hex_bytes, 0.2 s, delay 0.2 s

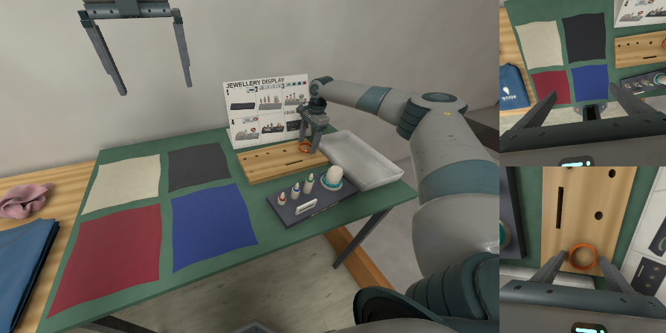R 262 518 694, 0 100 0, -35 0 94, 85. L -209 154 432, 0 100 0, 94 0 35, 128. Base. Head -20 43. Camera 564, 0 69 73, 100 0 0

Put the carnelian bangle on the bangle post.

7F4804805800800800569800800800800800800000800800800800800
